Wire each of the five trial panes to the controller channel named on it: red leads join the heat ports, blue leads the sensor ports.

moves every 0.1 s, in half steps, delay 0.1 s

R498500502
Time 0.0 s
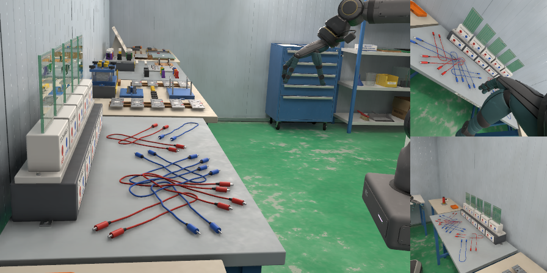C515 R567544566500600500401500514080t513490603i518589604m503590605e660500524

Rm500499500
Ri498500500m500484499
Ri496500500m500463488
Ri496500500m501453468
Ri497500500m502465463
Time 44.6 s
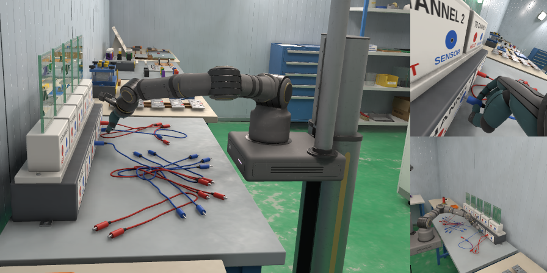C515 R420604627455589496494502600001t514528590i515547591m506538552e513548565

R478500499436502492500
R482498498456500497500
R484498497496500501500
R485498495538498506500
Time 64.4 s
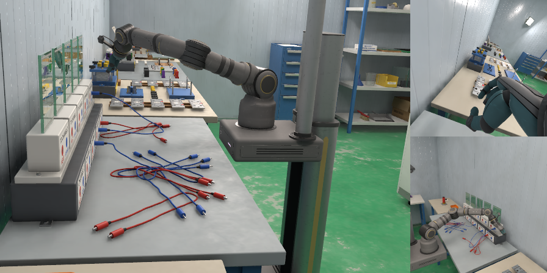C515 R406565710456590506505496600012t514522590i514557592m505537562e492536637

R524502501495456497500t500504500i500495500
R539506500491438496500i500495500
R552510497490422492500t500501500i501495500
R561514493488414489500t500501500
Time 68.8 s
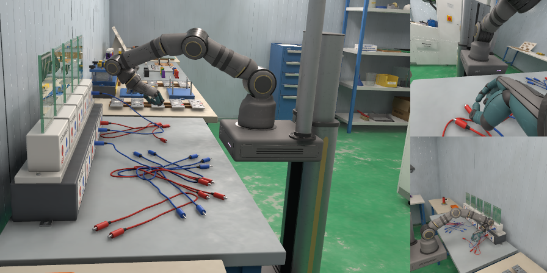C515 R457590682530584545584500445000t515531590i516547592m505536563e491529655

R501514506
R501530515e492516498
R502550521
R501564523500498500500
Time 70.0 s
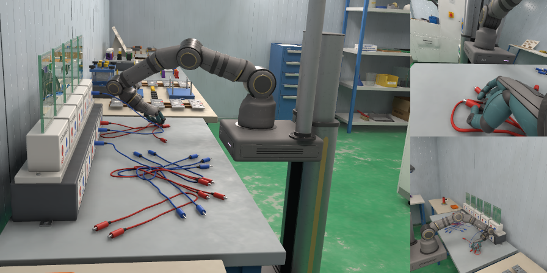C515 R458609687530584546584500446007t515525590i515554592m505536563e487538656

R500514502
R500514500
R500514500i499502501
hold
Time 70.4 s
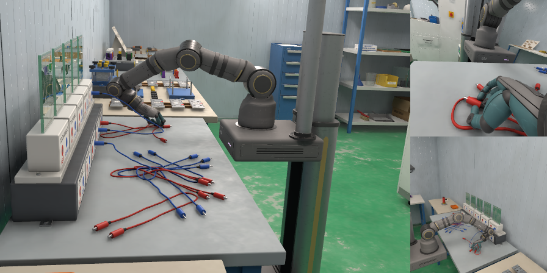C515 R458612687530584545584500446007t515525590i515553591m505536563e487539657

hold
Rt500505500i500496501
R500502500
Ri500498501
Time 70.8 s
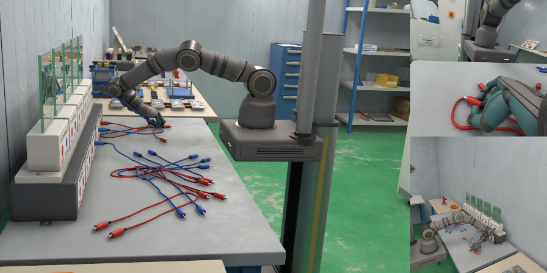C515 R458612687530584545584500446005t515527590i515552591m505536563e487539657

Rt499500500i500502500
Rt500501498i500496498m500500499
Rt501505497i501492497m500500497
Rt501508496i501489496
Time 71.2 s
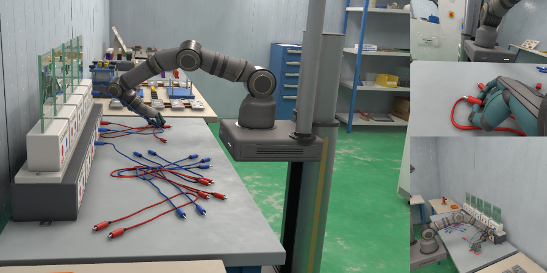C515 R458612687530584545584500446002t515528590i515551591m505536562e487539656

Rm500500497
Rt501508496m500500497
Ri502491496
Rt501509496m500500497
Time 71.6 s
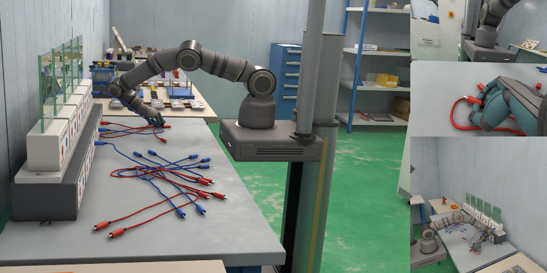C515 R458612687530584546584500446001t515529590i515549591m505536558e487539656

hold
hold
Rm500500498
hold
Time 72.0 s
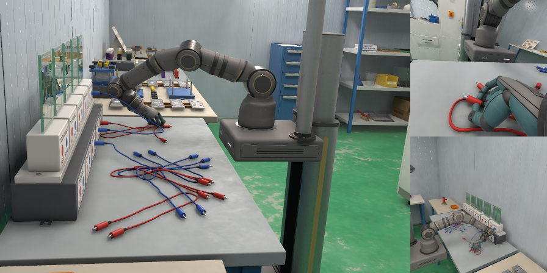C515 R458612687530584545584500446001t515529590i516549591m505536555e487539656

hold
R499496504500504500500t502514492i502486492m500501499
R498488502500512500500t502515492i502485492m500501499
R497472497501526504500t502516491m500501499
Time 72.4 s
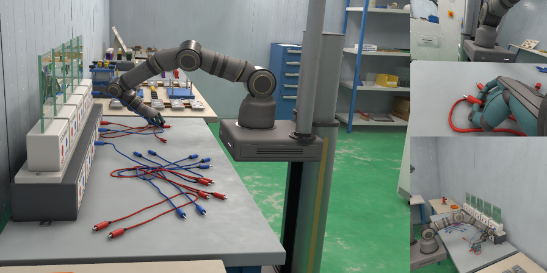C515 R458611687530584545583500444001t515529590i515549591m505537554e487539657

R494452489500542510500t501514493i503487493m500501499
R493430478502558517500t501509495i502491495
R490418469505570524500t500507496i501493496e528434510
R488412463509580526500e537424500
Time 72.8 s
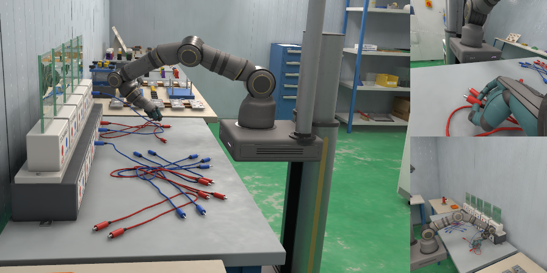C515 R457604685535586538568505427002t515529590i515549592m505538553e488536659

R485414454512584529500
R484420450516586528500t501508497
R483426447519586527500
R482432443522586523500t501508496i502492496
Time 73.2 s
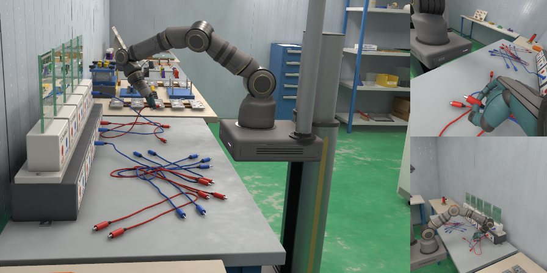C515 R454590677536589528526520405002t515529590i515548591m505538553e495523658

R480436440522588519500t501510495i502491495
R481442438523590515500t501512494i502489494
R479450438522590511500t502514493i502488493
R477456438521592507500t502515491i502486491
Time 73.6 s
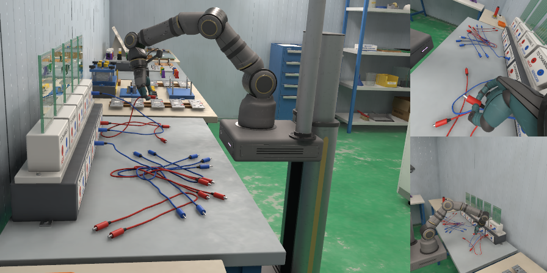C515 R451580667539590522476532409002t515529590i517548592m505538553e505511654

R475464437520592504500t502516490i502485490e551470464
R475470435514594501500e546476465
R476478433510594500500e542482466
R475484435506596499500t502516491
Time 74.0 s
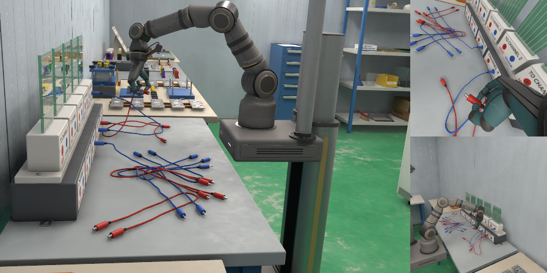C515 R447574655545589507430540442001t515529590i516549592m505538553e515504647

R475492435502596500500
R475500435497596503500
R477508436494594507500
R477516438492594510500
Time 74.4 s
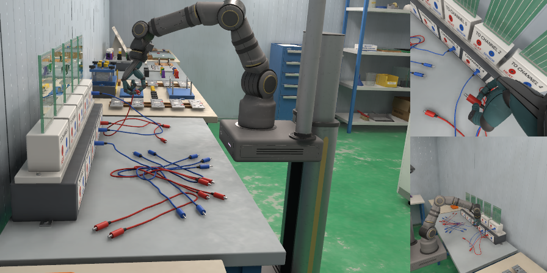C515 R444573644543589486410540480001t515529590i516549592m505538553e520503644

R477522438491594514500e540492466
R479530438492592519500
R479536438493592521500
R479542438496590526500
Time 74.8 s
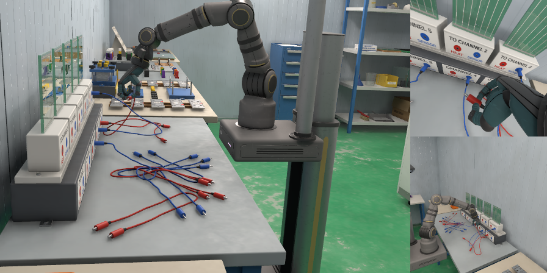C515 R439577633522591464410533527001t515530590i516549592m505538553e526501639

R478548440498588528500
R478552440501586531500
R478554442505584532500
R478558442510582531500
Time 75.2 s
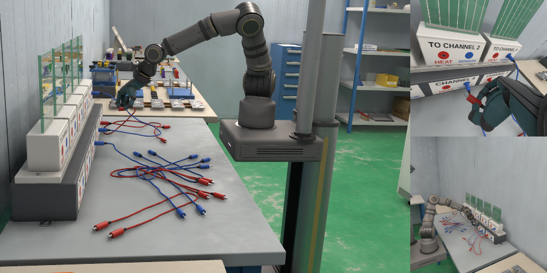C515 R435585623489591461429521568001t515530590i516549592m505538553e532506625

R475562445512580529500
R472564449513576525500
R471564457514572521500
R472558467513562515500
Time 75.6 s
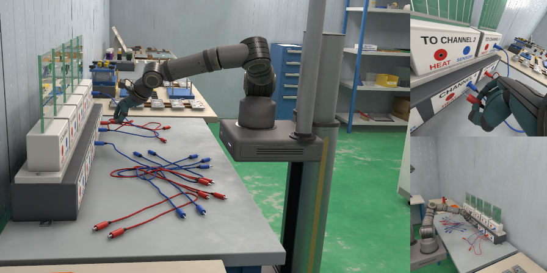C515 R430595615461589478463507593001t515530590i516549592m505538553e536530602

R476548478510550510500
R482534490507534506500
R487520495503522503500t501513493i502487492
Rt501509496i501491495
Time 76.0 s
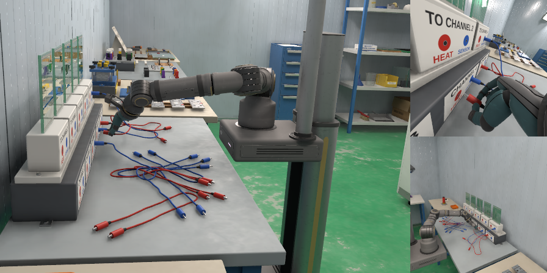C515 R425603611452588496490499600001t515529590i516549592m505538553e530551597

Rt501507497i501493496
hold
R500500502t501507496
hold
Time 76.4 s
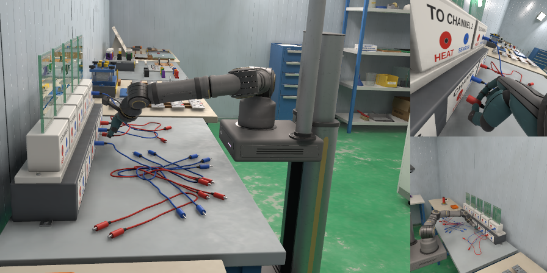C515 R425603611452588497493499600002t515529591i516549592m505538553e529552597

hold
hold
R498500502501500488500
R495500503503500478500
R493500503503500478500
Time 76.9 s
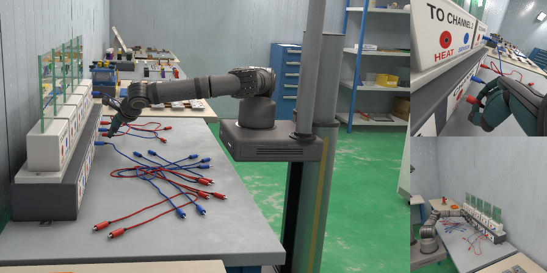C515 R425603611453588497492499600002t515529590i516549592m505538553e528552597

R489498502
R488498499
R487498501
R489498502
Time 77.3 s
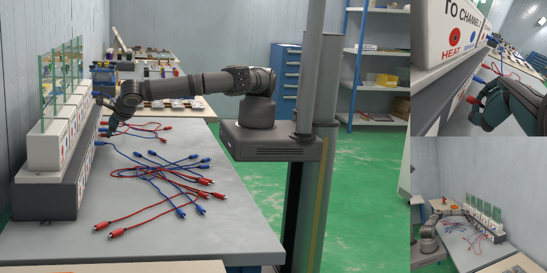C515 R424603611461592498492499600002t515529590i516549592m505538553e523551599

R492498500
hold
Rt502508496i501492496
R498500502t502510495i501490495
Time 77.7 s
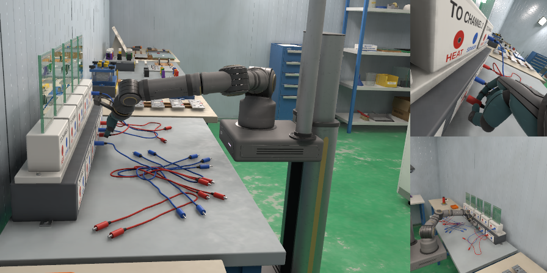C515 R423603611462592498492499600002t515529590i516549592m505538553e522551600

Rt502512494i502489494
Rt503513493i503488493
Rt503515492i503486492
R498500502496498499500t503518490i503484489
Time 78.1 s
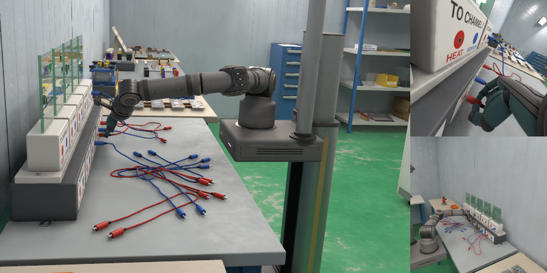C515 R423603611461592498492499600002t515529590i516549592m505538553e522551600

R491500502478498497500t503519489i504483488e492478507
R485500503457498493500t503519488i504482488e484456517
R485498503441500491500t503519488
R487496503442500492500
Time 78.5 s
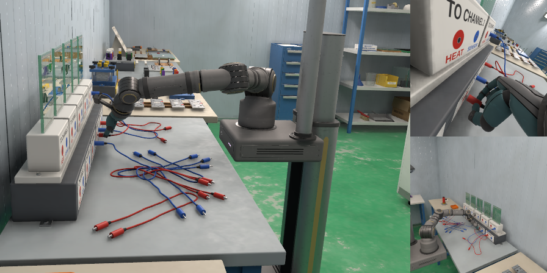C515 R422604610463592489491508599001t515529590i515549592m505538553e521548601

R489498502476500497500
R490498500518500502500
R490500498552500507500
R493500496561500509500
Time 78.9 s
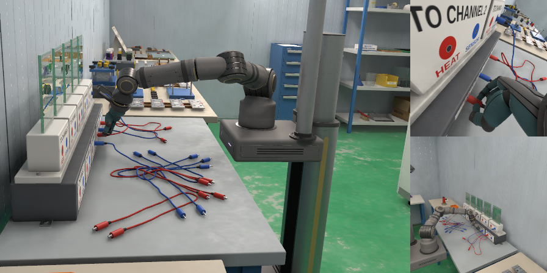C515 R421603610465591476492523597001t514530590i515549592m505538553e519545602

R492500498527500506500
R491500502484500499500
R491498504448500493500
R491498504439500491500
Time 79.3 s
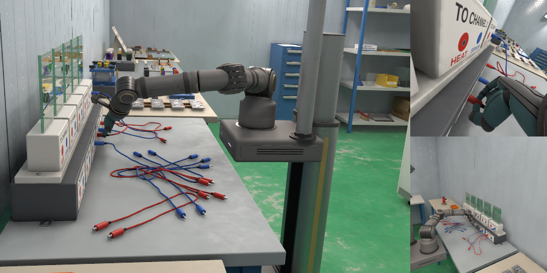C515 R421603610463592490491507599001t514530590i515549592m505538553e519549601

R491498502472500496500
R490498500516500503500
R490498498552500507500e504572480
R491500496565500510500
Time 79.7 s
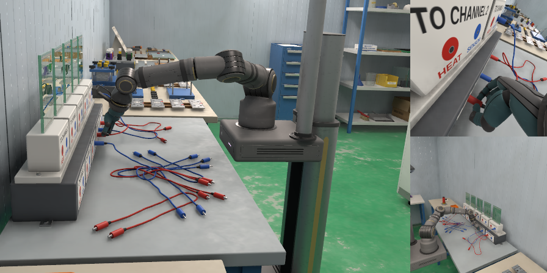C515 R421603610465591476492523597001t513530590i515549592m505538553e519545603

R490500498551500509500
hold
R494500501
R497500503
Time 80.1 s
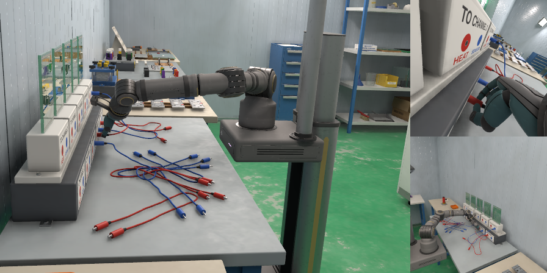C515 R421603610461592500492497600001t513530590i515549592m505538553e519553601

R499500504
hold
R497500503500500498500
hold
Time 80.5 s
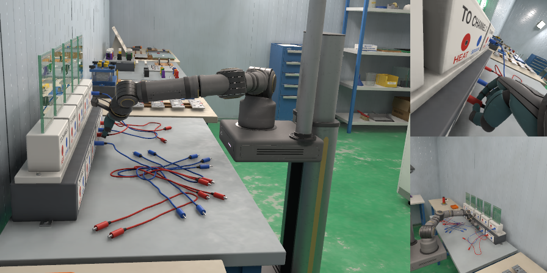C515 R421603611461592500491496600001t514530590i515549592m505538553e520553600

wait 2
R497500503t503510495i502490494
R500500502t499500500i500499500
Rt500499500i500501500
R500500502500498500500t500499500i500502500
R500494502500494500500t500498500i500502500
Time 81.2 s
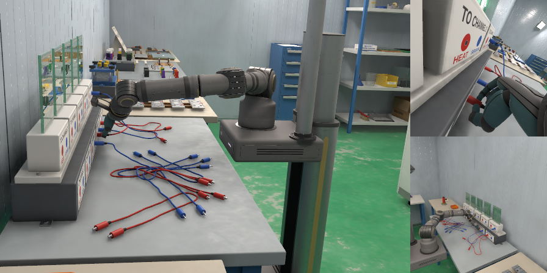C515 R421603611462592501491496600003t514528590i515550592m505538553e520553601

R501484504498486500500t500497500i500502500
R506464510496474499500t500492501i499507499m500499503
R513444517495460497500t500495500i499506499m500498506
R519426525493444496500i499504500m500498506
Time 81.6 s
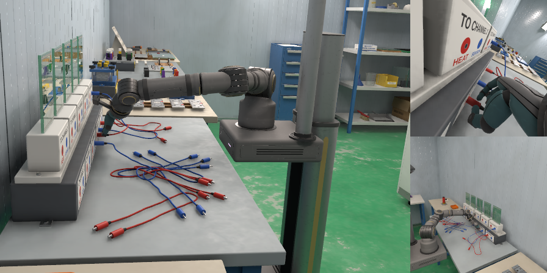C515 R421601611462592497485497599008t514525591i515553592m505538553e522551600

R525414534491432494500i500501500m500500506
R528412541490424490500
R531414546490420488500
R533420548491418486500m500500501
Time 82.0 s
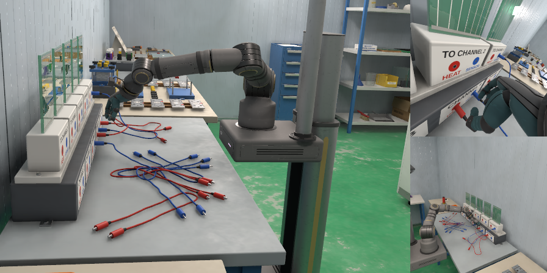C515 R425586615471593478447503585012t514522590i514557592m505537561e533524606

R532424550491416486500m500500501
R532428550493414484500
R532432552495412485500
R532436552497410487500
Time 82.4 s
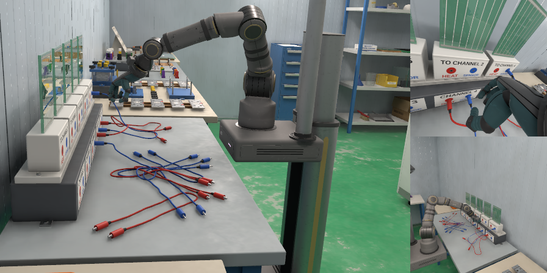C515 R432575623493593465415513552012t514522590i514557592m505537562e533503631

R534438552498408489500
R533446554498406491500
R535454555500406492500
R537464555499404494500e467504521
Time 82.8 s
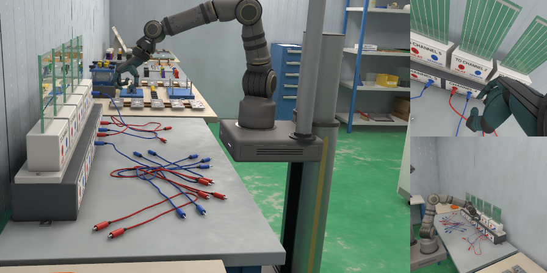C515 R438565631517593467402519504012t514522590i514557592m505537562e531498647

R538472553499404496500
R538484553497404497500
R538492553495404497500
R539502554493404496500
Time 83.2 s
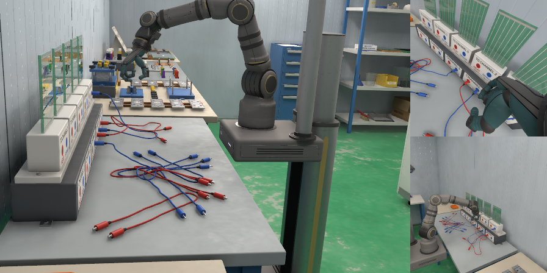C515 R444561639532592478411521459012t514522590i514557592m505537562e527499648

R539508554490404498500
R539518554489404495500
R539526554487406495500
R539536554485406493500
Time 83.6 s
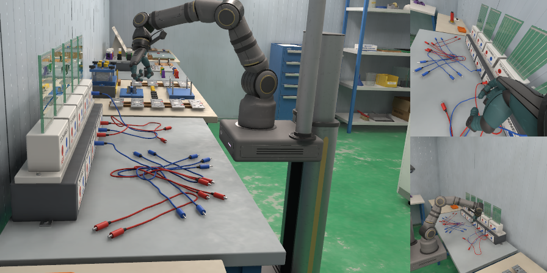C515 R451562648540591494445519419012t514522590i514557592m505537562e517503650

R540542552484406490500e437546507
R538550551485408486500
R536556549485408484500
R535564546487410483500
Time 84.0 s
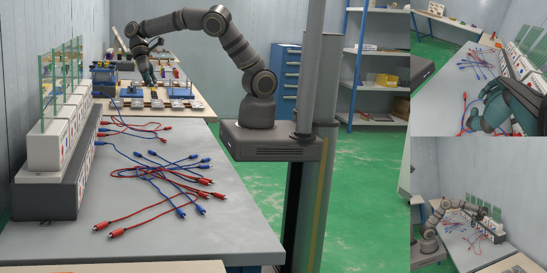C515 R457569657544589510495513401012t514522590i514557592m505537562e507510652

R535570545490410481500
R532574540492412482500
R531574535496418483500
R525566528497428487500
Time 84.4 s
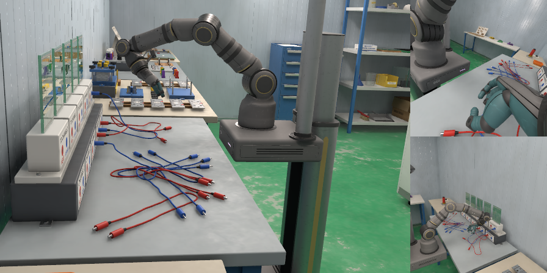C515 R463580665543586526545505411012t514522590i514557592m505537562e500517652

R518554520498442491500e489520473
R512536513499460496500
R507522508500476498500
hold
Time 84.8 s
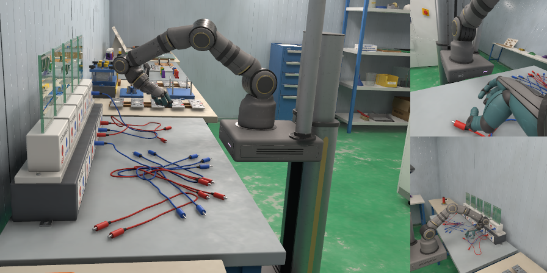C515 R467589669537584539573499432012t514522590i514557592m505537562e497521648

hold
hold
hold
R501512506
R502526511
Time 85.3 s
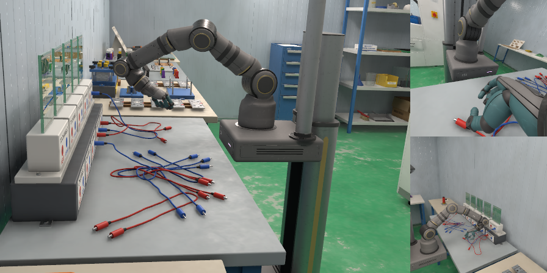C515 R467591670535584541577500436012t514522590i514557592m505537562e497521647

R501544515500498500500
R502556517500496500500
R502564517500494500500
R502570517
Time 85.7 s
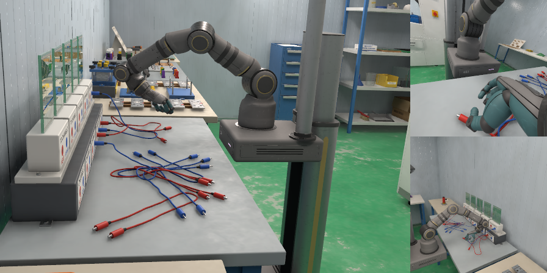C515 R467596672535584542577500436012t514522590i514557592m505537562e496523648

R501568513
R500564510
R501550506
R501536504
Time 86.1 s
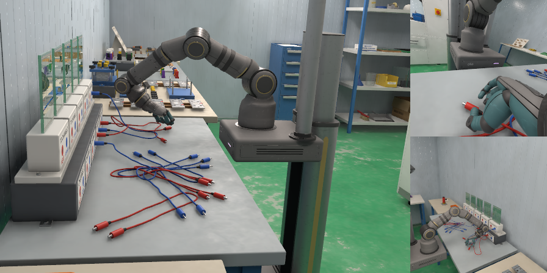C515 R467607674534584542578500438012t514522590i514557592m505537562e492529648

R500518502
hold
hold
R500500500t500503500i500497500
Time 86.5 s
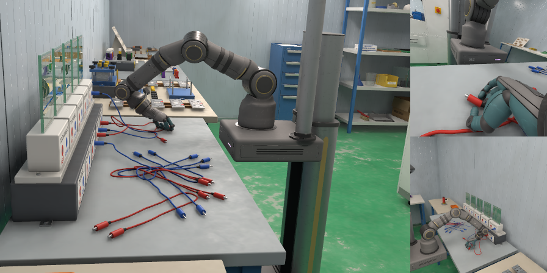C515 R467612674534584542578500438012t514522590i514557592m505537562e491531649

Rt501505500i501495500
hold
Ri500495500
Ri500495500
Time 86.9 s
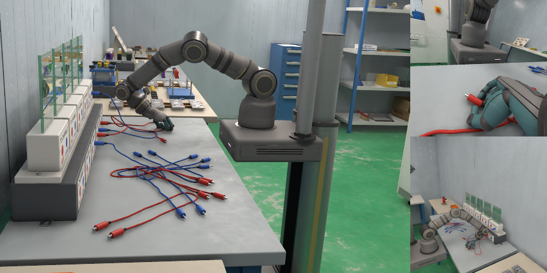C515 R467612674534584542578500438006t515526590i515553592m505537562e491531649

Rt500501500i501495500
Rt500502500i500500499
Rt500500499i501498498
Rt500504498i501494497m500500498
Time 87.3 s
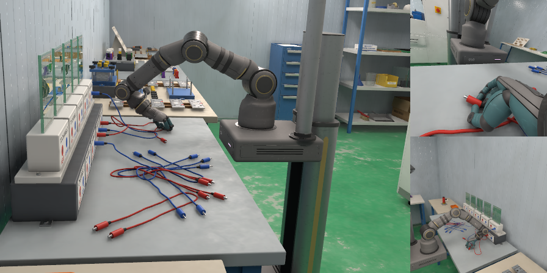C515 R467612674534584542578500438004t515527591i515550592m505537562e491531649

Rt501507496i502491496m500500497
Rt501508496i501492496
Rt501510495i501491496m500500497
Rt501510496
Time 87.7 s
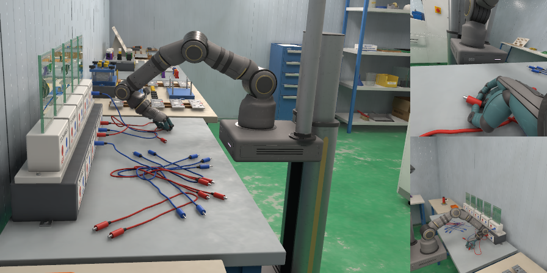C515 R467612674534584542578500438002t515527590i516548591m505537560e491531649

Rm500500497
hold
Rm500500497
hold
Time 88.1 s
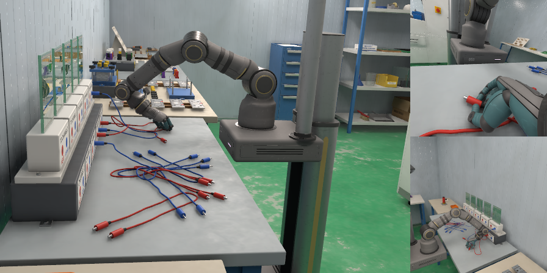C515 R467612674534584542578500438002t515528590i515548591m506537556e491531649

R500496502500504500500t502514493i503487493m500500498
R498488502500510500500t502516491i503486491m500501498
R496472501501522504500t502517491i503485491
R490452498502536509500e512474511
R486430497503552515500e519458514
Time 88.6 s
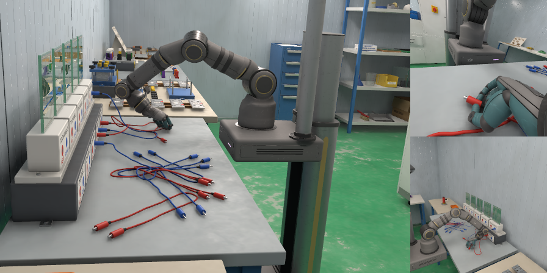C515 R467611674536584541575500434002t515528590i516547591m506538553e491530650

R481414494506564520500t502513493i502488493
R475406491509572524500t501508496i501492496m500500499
R472404490512578527500
R468404487517580526500
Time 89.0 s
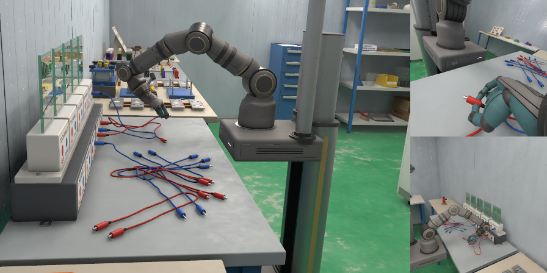C515 R465598673539587532550509414002t515528590i516548592m506538553e495522652

R466408486519582525500
R465412484522582521500t502509496i502491495
R463418484524584520500m500500501
R461422483525584516500t502510495e549462484
